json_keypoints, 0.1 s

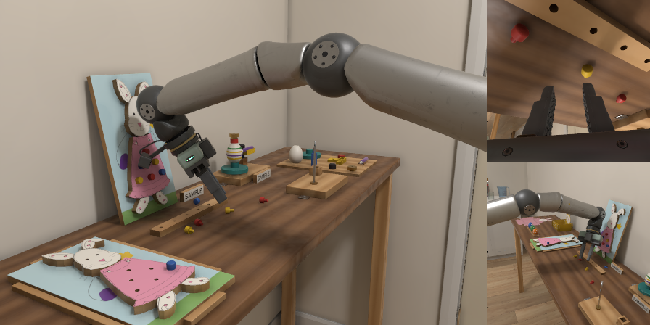R 657 -101 854, -43 -32 -84, 61 -80 0, 28. Camera 160 632 1129, 50 -84 -23, -86 -51 -1
{"arm": {"points": [708.4, -62.5, 954.9, 642.1, -82.0, 853.8, 671.4, -120.5, 853.6]}}

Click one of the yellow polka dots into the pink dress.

{"arm": {"points": [715.2, -92.6, 948.9, 651.4, -104.6, 845.0, 677.7, -145.3, 844.9]}}
